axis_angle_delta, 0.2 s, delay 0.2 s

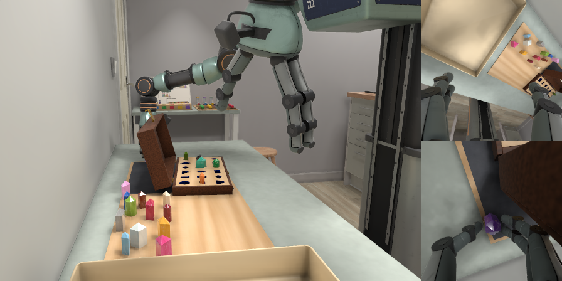R 521 -487 44, 3 14 -99, 24 96 14, 32, tips 0 -25 145, 12 24 147, -12 24 147. L 364 281 279, 0 -26 -97, 50 -84 22, 126, tips 0 75 145, 12 -74 147, -12 -74 147. Base. Camera 507 722 348, -17 -96 -21, -98 17 0

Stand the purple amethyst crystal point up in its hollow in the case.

right position: 0.0 0.1 -0.1; rotation: -0.88 -0.38 -0.29 0.1; gripper: 2.3; thumb: 0.0 0.5 0.0; index: 0.0 -0.5 0.0; middle: 0.0 -0.5 0.0
left position: 0.0 0.0 0.0
base: 0.0 0.0 0.0
